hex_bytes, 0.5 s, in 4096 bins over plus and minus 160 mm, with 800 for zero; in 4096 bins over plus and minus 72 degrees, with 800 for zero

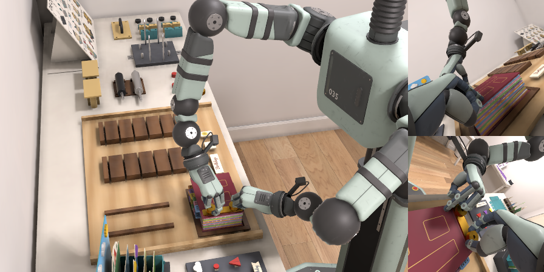R 26 1003 1028, 0 100 0, 56 0 -83, 15, tips 10 26 104, 20 51 105, 6 57 106, -8 34 50. L 96 1015 1058, -46 75 47, 84 53 -3, 0, tips 18 -37 68, 14 -42 105, 5 -36 63, -8 -34 56. Base. Camera 1087, 0 60 80, 100 -1 0

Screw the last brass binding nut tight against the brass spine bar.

7FE8047F48027FE62BCB47966E886C80787482E80B8C984F800800810800800800800800800FFF800800800800800800800800800800800800800800800
